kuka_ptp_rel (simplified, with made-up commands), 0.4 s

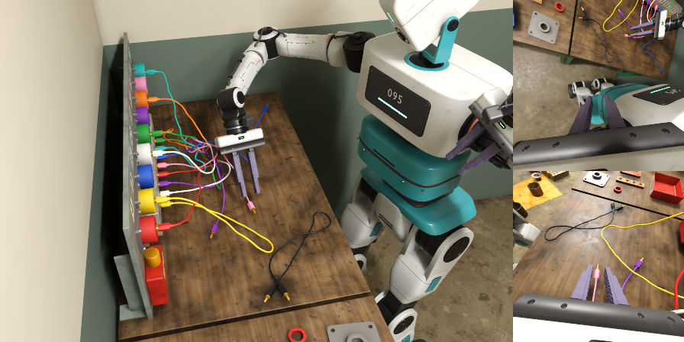R joints 68 65 -79 108 103 -58 -47, 445 -175 62, 9 57 -82, 99 -15 0, 28. L joints 133 86 -69 138 154 -101 77, 164 221 339, 3 -41 -91, 4 -91 41, 28. Torso joints 384. Base. Camera 896 660 953, -37 -66 -65, -87 49 0

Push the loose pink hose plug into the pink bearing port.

R: PTP_REL {A1 -3.80, A2 -1.46, A3 -1.12, A4 -2.29, A5 -1.86, A6 3.46, A7 -2.32}
L: GRIP(28.7)
